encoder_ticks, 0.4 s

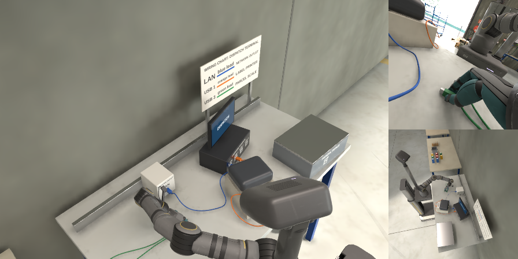R joints -41 75 -59 65 29 104 167, 455 1 14, -5 -39 -92, -99 -11 10, 5, tips 12 31 105, 15 47 106, 3 49 104. Torso joints 554. Base. Camera -209 525 1219, 57 -52 -64, -70 -71 -4
1584,2906,1379,2790,2375,3233,3951,5,12,31,105,15,47,106,3,49,104,554,0,0,2048

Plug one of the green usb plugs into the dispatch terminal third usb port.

1566,2794,1352,2834,2342,3224,3849,0,14,47,100,17,35,102,3,45,104,554,0,0,2048
